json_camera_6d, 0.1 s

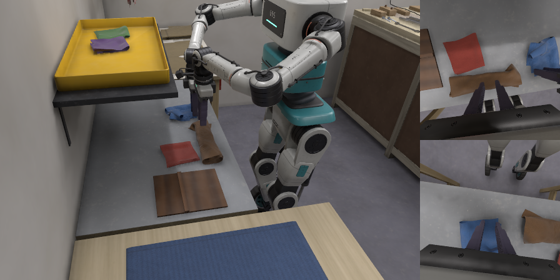R -71 -132 1505, 0 83 56, 20 55 -81, 30. L -30 -79 1280, -3 79 62, -21 -61 77, 30. Base. Camera 756, 1 -83 -56
{"right": {"position": [-0.071, -0.132, 1.505], "rotation": [0.980, -0.109, 0.166, 0.199, 0.548, -0.813], "gripper": 0.030}, "left": {"position": [-0.030, -0.079, 1.280], "rotation": [-0.977, 0.103, -0.184, -0.208, -0.608, 0.766], "gripper": 0.030}, "base": [0.000, 0.000, 0.000]}

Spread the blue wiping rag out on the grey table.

{"right": {"position": [-0.071, -0.128, 1.508], "rotation": [0.980, -0.110, 0.168, 0.200, 0.548, -0.812], "gripper": 0.030}, "left": {"position": [-0.030, -0.079, 1.280], "rotation": [-0.977, 0.103, -0.184, -0.208, -0.608, 0.766], "gripper": 0.030}, "base": [0.000, 0.000, 0.000]}
